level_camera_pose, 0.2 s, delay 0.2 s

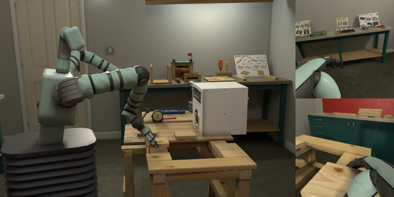R 27 508 1431, 64 76 6, 7 2 -100, 81, tips 11 -4 104, 18 93 101, 5 93 104. L -331 357 2066, -19 79 59, 95 0 31, 81, tips 13 31 89, 17 -110 90, 3 -111 91. Base. Camera 1337, -1 20 98, 100 3 0
R507627608564576506507502400081t500500500i500500500m500500500 L417589767481579559595500531081t500500500i500500500m500500500 B500500500

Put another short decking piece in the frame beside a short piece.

R506628605565576505505502400070t501535499i499478505m499481502
